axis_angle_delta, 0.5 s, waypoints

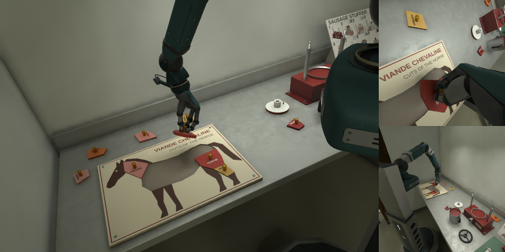R 570 -9 137, 2 58 -82, -41 -74 -53, 5, tips 15 35 125, 24 54 126, 7 56 125. Base. Camera 132 556 637, 49 -66 -57, -85 -51 -14

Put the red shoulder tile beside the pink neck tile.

position: 1.8 8.9 -6.5; rotation: -0.45 0.71 -0.54 13.8; gripper: 0.0; thumb: 0.0 0.4 -0.1; index: -0.1 -0.3 -0.1; middle: 0.0 -0.3 -0.1
base: 0.0 0.0 0.0
